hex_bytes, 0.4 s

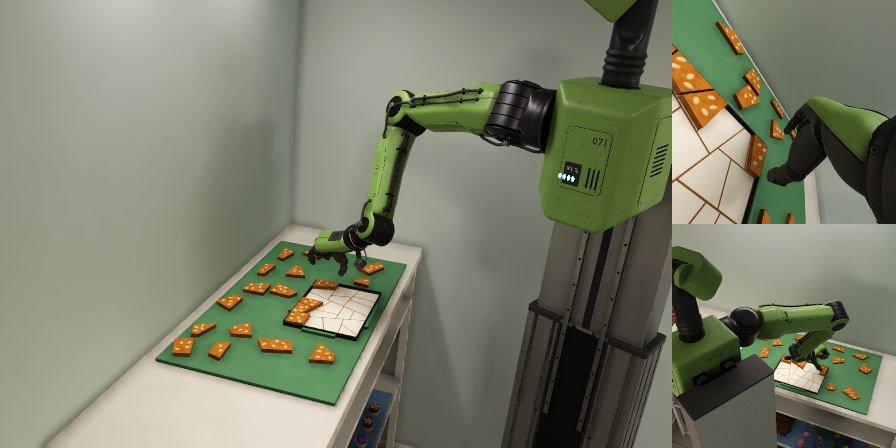R 26 693 1500, -1 87 50, -93 -19 31, 43, tips 15 7 124, 15 86 126, 6 44 73, -10 40 65. Base. Camera 1618, 3 36 93, 100 -7 0

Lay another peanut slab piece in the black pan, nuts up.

8008008008008008008D980080080080080080080080080080180080F800800800
